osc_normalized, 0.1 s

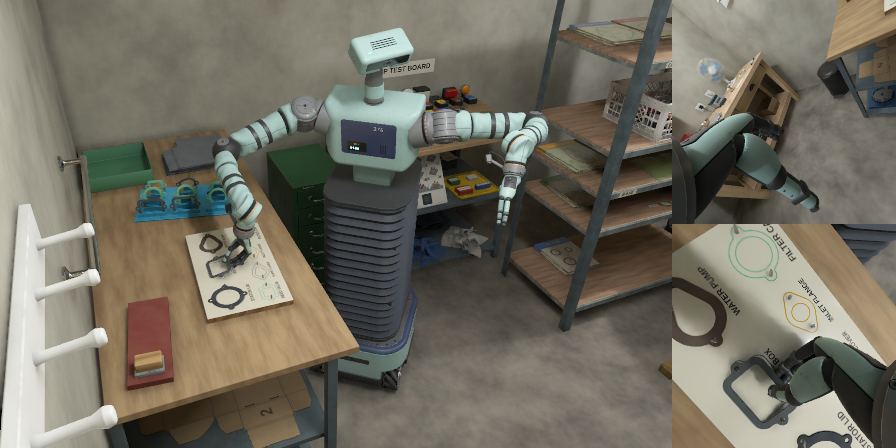R 548 -330 38, 44 -60 -67, -48 47 -74, 8, tips 12 27 105, 17 48 105, 4 47 105. L 322 459 223, 0 0 -100, -100 0 0, 81, tips 13 10 103, 18 -89 104, 3 -89 105. Base. Camera 1857 388 1126, -81 -23 -54, -28 96 1

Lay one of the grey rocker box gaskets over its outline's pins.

[-0.013, 0.024, 0.017, 0.000, 0.000, 0.000, 0.70, 0.000, 0.000, 0.000, 0.000, 0.000, 0.000, -0.001, 0.010, 0.001, 0.000, 0.000, 0.000, 0.000, 0.000, 0.000, -1.00, 0.000, 0.000, 0.000, 0.000, 0.000, 0.000, 0.000, 0.000, 0.000, 0.000, 0.000, 0.000]
